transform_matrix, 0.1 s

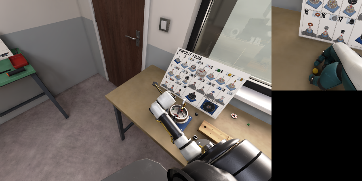R 454 -428 17, 45 11 -88, 20 -98 -2, 12, tips 15 27 125, 15 66 126, 6 43 74, -9 41 66, -22 39 59. Base. Head -27 46. Camera 67 -41 653, 61 -31 -73, -45 -89 0
matrix: 0.868 0.202 0.453 0.454 0.167 -0.979 0.115 -0.428 0.467 -0.024 -0.884 0.017; gripper: 0.012; thumb: 0.015 0.027 0.125; index: 0.015 0.066 0.126; middle: 0.006 0.043 0.074; ring: -0.009 0.041 0.066; little: -0.022 0.039 0.059
base: 0.000 0.000 0.000
head: -0.472 0.804

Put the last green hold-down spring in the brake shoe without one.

matrix: 0.868 0.202 0.454 0.454 0.167 -0.979 0.115 -0.428 0.468 -0.024 -0.884 0.019; gripper: 0.013; thumb: 0.015 0.027 0.124; little: -0.021 0.039 0.059
